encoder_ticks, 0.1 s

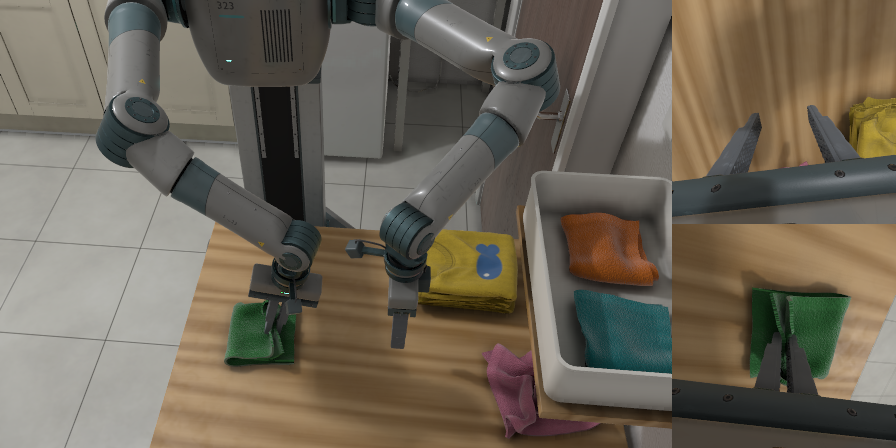R joints 90 -6 -121 71 98 -74 76, 613 47 35, -1 -24 -97, -2 -97 24, 8. L joints 100 39 -117 88 99 -69 -49, 669 289 129, 0 0 -100, -100 7 0, 66. Torso joints 726. Base. Camera 1388 198 1184, -68 -2 -74, -2 100 -1
3075,1984,672,2853,3159,1204,2911,8,3181,2495,714,3046,3171,1258,1493,66,726,0,0,2048

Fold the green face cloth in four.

3075,1980,670,2848,3160,1199,2909,11,3181,2495,715,3046,3171,1258,1492,66,726,0,0,2048
